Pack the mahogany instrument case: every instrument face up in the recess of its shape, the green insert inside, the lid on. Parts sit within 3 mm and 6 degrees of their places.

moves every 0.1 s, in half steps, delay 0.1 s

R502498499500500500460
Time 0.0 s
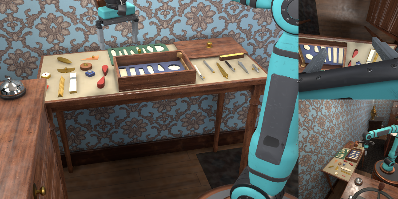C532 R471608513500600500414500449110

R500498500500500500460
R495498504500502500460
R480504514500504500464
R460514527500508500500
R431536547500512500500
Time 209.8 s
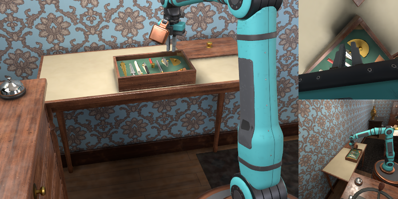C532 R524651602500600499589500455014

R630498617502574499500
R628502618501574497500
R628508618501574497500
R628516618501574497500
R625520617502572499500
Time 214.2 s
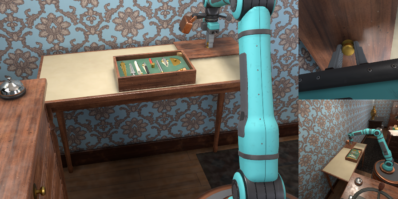C532 R569665643500600500519500402027

R500422496
R498402496
R498400495
R487422486
R475450474
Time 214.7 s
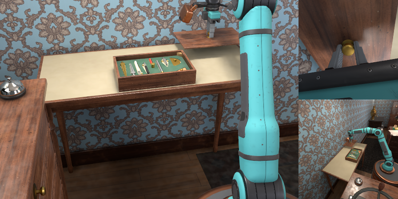C532 R569651643500600500519500402027

R454474451
R434486431
R419490414
R411492406
R407494402
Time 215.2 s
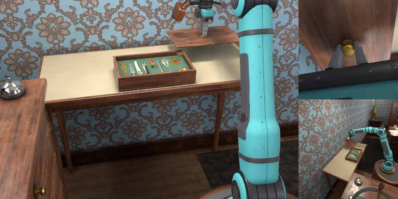C532 R556647630501600500519500402027

R404494401
R404494401
R404494401
R404494401
R404494401
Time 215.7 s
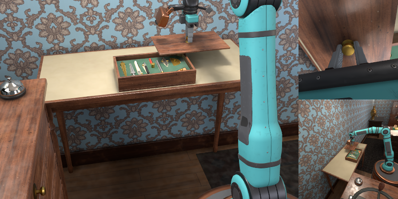C532 R538647613501600500519500402027

R404494401
R404494401
R404496401
R404496401
R404498401
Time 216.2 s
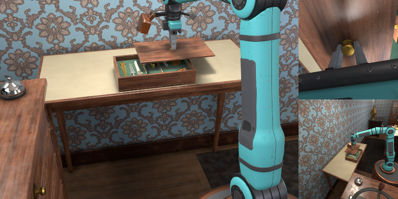C532 R519647593501600500519500402027

R408498403
R416498413
R429498427
R450498448
R470498468
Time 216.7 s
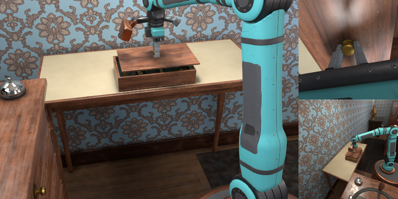C532 R501647576501600500519500402027

R486498484
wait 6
R502494499
hold
hold
R502498499
R502500499
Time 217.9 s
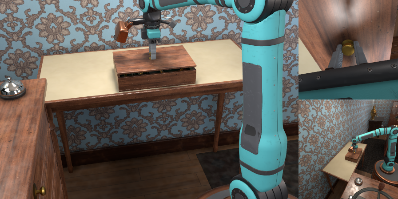C532 R499647573500600500519500402027

R502506499
R502508499
R502510499
R502508499
R502506499
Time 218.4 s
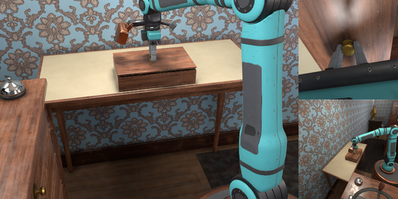C532 R499649573500600500519500402027

R501506497
hold
hold
hold
R502500499500500500510
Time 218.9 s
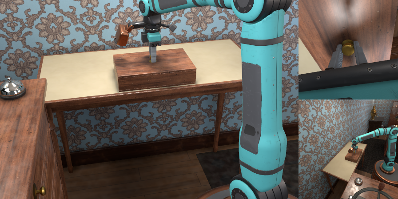C532 R499651573500600500519500402027

hold
hold
hold
hold
hold
R501490497500500500540
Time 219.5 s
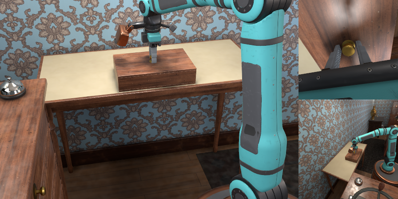C532 R499651573501600500519500402037

R501480497500500500540
R502456495500500500534
R505434491
R511416482
R518406472
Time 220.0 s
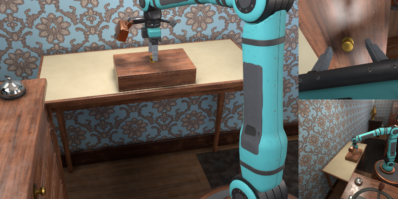C532 R499644573501600500519500402080

R526410460
R531416448
R539426436
R545436425
R549448419
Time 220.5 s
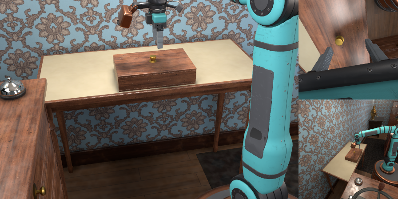C532 R506627562500600500519500402080

R550460420
R539474436
R527484457
R514492478
hold
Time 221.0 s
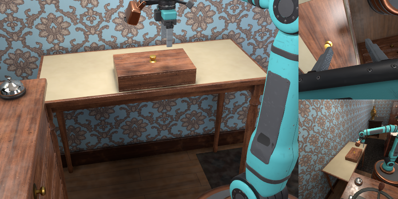C532 R512621550500600500519500402080

hold
hold
R501498497
hold
hold
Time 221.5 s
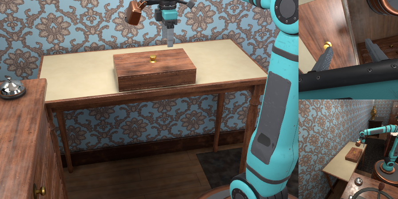C532 R513621550501600500519500402080

hold
hold
hold
